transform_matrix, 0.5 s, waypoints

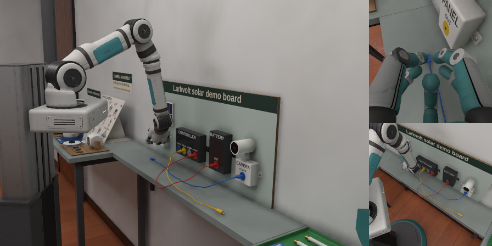R 348 490 125, -19 80 -57, 68 -31 -67, 26, tips 0 -20 146, 19 -6 147, 13 18 147, 13 -17 93, -21 -8 146. Base. Camera 492 -1299 567, 0 98 -19, 100 0 1
matrix: 0.711 0.678 -0.189 0.348 0.509 -0.310 0.803 0.490 0.485 -0.667 -0.566 0.125; gripper: 0.026; thumb: 0.000 -0.020 0.146; index: 0.019 -0.006 0.147; middle: 0.013 0.018 0.147; ring: 0.013 -0.017 0.093; little: -0.021 -0.008 0.146
base: 0.000 0.000 0.000

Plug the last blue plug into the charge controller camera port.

matrix: 0.552 0.742 -0.381 0.344 0.686 -0.144 0.713 0.517 0.474 -0.655 -0.588 0.037; index: 0.019 -0.007 0.147; middle: 0.014 0.019 0.146
